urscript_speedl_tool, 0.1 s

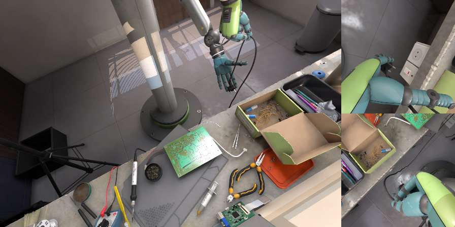R 209 358 511, 70 68 21, -48 67 -56, 0, tips 16 43 124, 17 52 126, 7 45 63, -10 43 56, -22 42 51. L 190 581 507, 15 14 -98, -31 -93 -18, 96, tips 86 14 98, 24 -128 112, 4 -153 102, -23 -129 111, -46 -109 96. Camera 1150, -15 84 52, 98 18 0

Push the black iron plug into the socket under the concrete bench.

speedl(in_tool([0.000, 0.000, 0.000, 0.00, 0.00, 0.00]), a=5) # right
rq_move(255) # right
set_thumb([0.000, 0.000, 0.000]) # right
set_index([0.000, 0.000, 0.000]) # right
set_middle([0.000, 0.000, 0.000]) # right
set_ring([0.000, 0.000, 0.000]) # right
set_little([0.000, 0.000, 0.000]) # right
speedl(in_tool([0.000, 0.000, 0.000, 0.00, 0.00, 0.00]), a=5) # left
rq_move(0) # left
set_thumb([0.000, 0.000, 0.000]) # left
set_index([0.000, 0.000, 0.000]) # left
set_middle([0.000, 0.000, 0.000]) # left
set_ring([0.000, 0.000, 0.000]) # left
set_little([0.000, 0.000, 0.000]) # left
